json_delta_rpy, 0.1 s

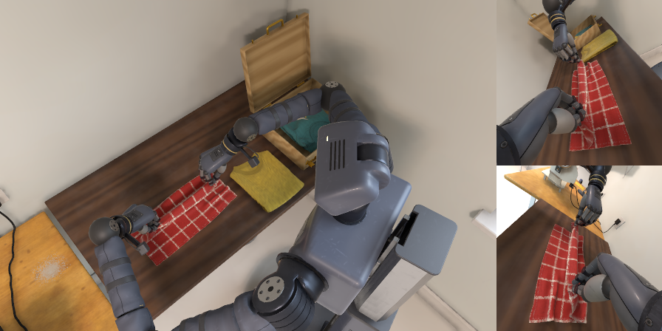R 479 -83 92, 5 7 -100, 52 85 8, 0, tips 14 41 125, 20 52 126, 4 47 125, -13 47 122, -27 49 109. L 532 162 92, 1 -8 -100, -4 100 -8, 0, tips 20 -54 120, 22 -61 126, 7 -46 124, -12 -49 122, -28 -52 109. Base. Camera 14 508 1266, 28 -49 -82, -84 -54 4

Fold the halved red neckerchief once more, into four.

{"right": {"position": {"x": -4.1, "y": 0.8, "z": -4.5}}, "left": {"position": {"x": -4.2, "y": 1.3, "z": -4.8}}}
